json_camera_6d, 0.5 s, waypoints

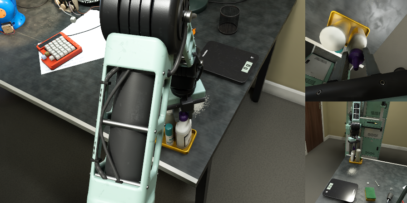R 90 42 910, 8 63 77, 97 -23 8, 29. Camera 885, -8 -63 -78
{"arm": {"position": [0.090, 0.042, 0.910], "rotation": [-0.227, -0.744, 0.628, 0.970, -0.228, 0.080], "gripper": 0.029}}

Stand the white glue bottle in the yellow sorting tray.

{"arm": {"position": [0.091, 0.043, 0.911], "rotation": [-0.226, -0.746, 0.626, 0.971, -0.225, 0.082], "gripper": 0.055}}
